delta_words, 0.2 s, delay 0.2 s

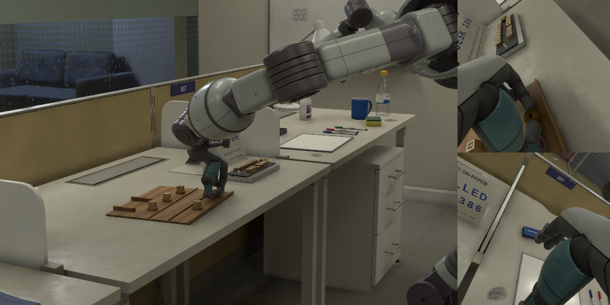R 331 268 2579, 0 100 0, -81 0 59, 119, tips 21 -14 152, 30 130 154, 6 130 155. L -42 549 2017, -2 100 0, -35 -1 -94, 9, tips 24 -36 133, 26 -77 135, 9 -54 84. Base. Camera 555, 0 20 98, 100 0 0

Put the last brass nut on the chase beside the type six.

R right 0i500500500 L right 1 up 16 away 1 close 9t500495499i501506498m500499495 B500500500
